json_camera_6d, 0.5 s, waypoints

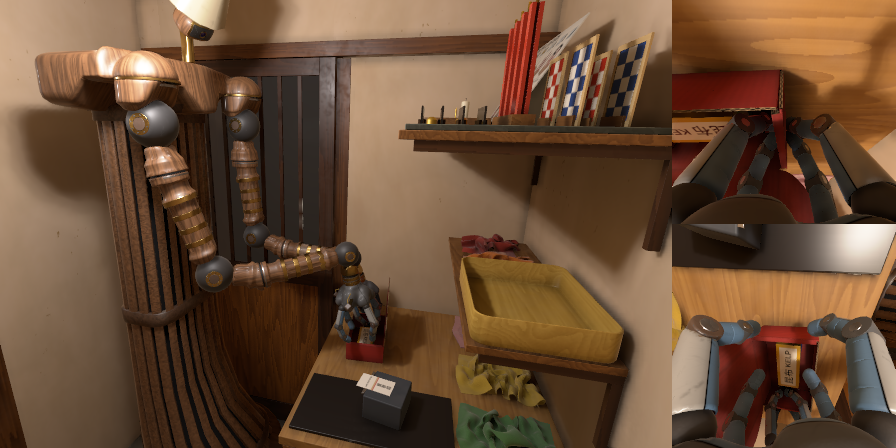R 88 369 1243, 19 96 22, -54 -9 84, 96, tips 0 -58 179, 58 0 179, 0 57 179, -58 0 178. L 149 398 1466, 32 93 18, -50 0 86, 11, tips 0 14 179, 17 -3 179, 2 -17 179, -14 1 177. Base. Camera 1624, 2 -96 -26
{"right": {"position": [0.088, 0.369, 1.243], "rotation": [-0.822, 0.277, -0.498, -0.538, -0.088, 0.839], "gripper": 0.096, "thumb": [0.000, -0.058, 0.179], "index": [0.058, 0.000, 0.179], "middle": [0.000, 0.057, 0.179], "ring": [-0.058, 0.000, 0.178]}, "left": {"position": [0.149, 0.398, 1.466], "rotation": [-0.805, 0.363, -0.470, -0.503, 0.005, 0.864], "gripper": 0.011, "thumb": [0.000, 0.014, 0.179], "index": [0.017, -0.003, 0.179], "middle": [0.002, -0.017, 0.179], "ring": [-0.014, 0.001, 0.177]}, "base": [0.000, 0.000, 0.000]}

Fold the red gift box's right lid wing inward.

{"right": {"position": [0.086, 0.370, 1.229], "rotation": [-0.892, 0.274, -0.359, -0.406, -0.138, 0.903], "gripper": 0.063, "thumb": [0.000, -0.040, 0.179], "index": [0.041, 0.000, 0.179], "middle": [0.000, 0.040, 0.179], "ring": [-0.041, 0.000, 0.178]}, "left": {"position": [0.149, 0.405, 1.468], "rotation": [-0.804, 0.363, -0.471, -0.502, 0.008, 0.865], "gripper": 0.000, "thumb": [0.002, -0.009, 0.164], "index": [-0.015, 0.007, 0.156], "middle": [-0.005, 0.016, 0.155], "ring": [0.013, -0.007, 0.159]}, "base": [0.000, 0.000, 0.000]}
